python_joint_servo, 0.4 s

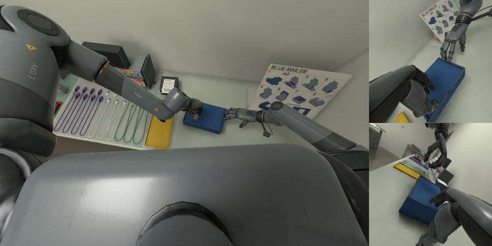R joints -16 67 -19 105 117 -40 -81, 365 -307 889, 7 25 -97, 49 84 25, 96, tips 17 -11 123, 29 103 125, 6 105 125, -18 104 121. L joints 87 35 -122 118 21 -34 104, 372 -75 976, -23 -3 -97, -73 67 15, 21, tips 17 -28 123, 25 -66 124, 6 -66 124, -14 -67 121. Torso joints 840. Base. Head -3 69. Camera 105 -4 1568, 36 -2 -93, -5 -100 0
right.servo_j([-0.286, 1.167, -0.336, 1.827, 2.041, -0.696, -1.412])
right.gripper.move(0.096)
right.move_thumb(0.017, -0.011, 0.123)
right.move_index(0.029, 0.103, 0.125)
right.move_middle(0.006, 0.105, 0.125)
right.move_ring(-0.018, 0.104, 0.121)
left.servo_j([1.515, 0.618, -2.128, 2.059, 0.370, -0.591, 1.815])
left.gripper.move(0.021)
left.move_thumb(0.017, -0.028, 0.123)
left.move_index(0.025, -0.066, 0.124)
left.move_middle(0.006, -0.066, 0.124)
left.move_ring(-0.014, -0.067, 0.121)
torso.move(0.840)
base.move(0.000, 0.000, 0.000)
head.move(-0.051, 1.199)

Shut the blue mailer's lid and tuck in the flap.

right.servo_j([-0.257, 1.117, -0.361, 1.765, 2.024, -0.720, -1.451])
right.move_index(0.029, 0.104, 0.125)
right.move_ring(-0.018, 0.105, 0.121)
left.servo_j([1.516, 0.613, -2.128, 2.054, 0.375, -0.589, 1.814])
left.gripper.move(0.023)
left.move_index(0.025, -0.066, 0.125)
